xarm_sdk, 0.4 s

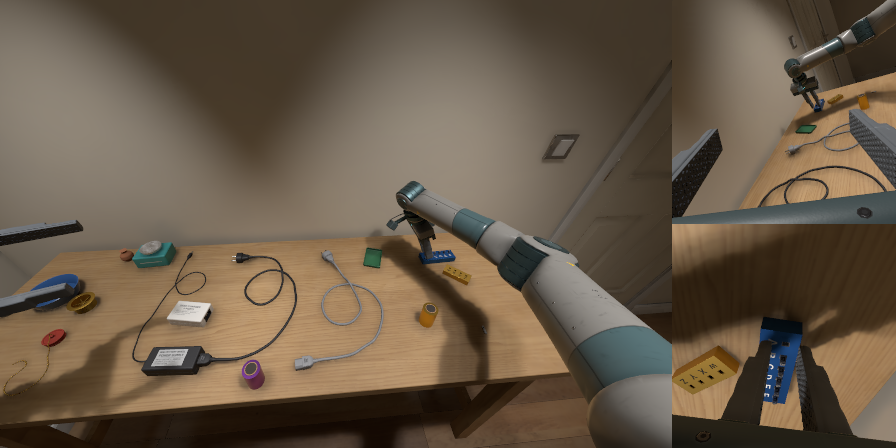R 745 -397 836, 1 -40 -92, 100 3 0, 26. L 497 426 1144, 37 -93 -7, -91 -34 -25, 128. Base. Camera 142 -8 1452, 79 -8 -61, -10 -99 0
right.set_servo_cartesian([745.0, -396.7, 836.1, -179.7, 23.6, 91.8])
right.set_gripper_position(171)
left.set_servo_cartesian([496.9, 426.5, 1143.7, -105.4, -74.7, -143.4])
left.set_gripper_position(850)
base.move(0.0, 0.0, 0.0)

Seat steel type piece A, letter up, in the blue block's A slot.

right.set_servo_cartesian([720.3, -401.9, 854.1, -171.5, 20.3, 100.7])
left.set_servo_cartesian([496.8, 426.4, 1143.8, -105.4, -74.7, -143.4])
base.move(-0.1, 0.1, 0.0)
